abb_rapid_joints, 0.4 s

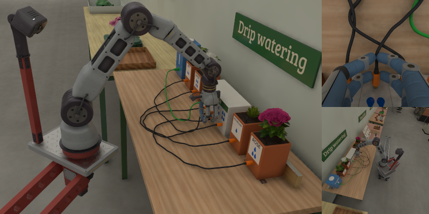R joints 46 29 101 1 46 -95, 710 -408 48, 5 -4 -100, 66 75 0, 0, tips 18 -6 147, 18 10 147, -18 13 146, -18 -11 145. Torso joints 329. Base. Camera -492 -859 777, 76 45 -47, 52 -85 4
MoveAbsJ [45.6,29.2,100.8,0.7,46.0,-94.7], vmax, fine, tool0;
g_MoveTo 0.3;
Set_thumb [18.4,-6.0,147.0];
Set_index [18.4,10.2,147.1];
Set_middle [-18.4,13.5,145.7];
Set_ring [-18.4,-11.4,145.3];
Set_torso [328.6];
Set_base [0.0,0.0,0.0];

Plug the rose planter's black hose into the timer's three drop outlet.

MoveAbsJ [45.5,30.1,98.5,0.7,47.2,-94.6], vmax, fine, tool0;
g_MoveTo 0.0;
Set_thumb [18.4,26.7,124.7];
Set_index [18.4,-34.3,113.4];
Set_middle [-18.4,-27.5,117.1];
Set_ring [-18.4,28.6,116.9];
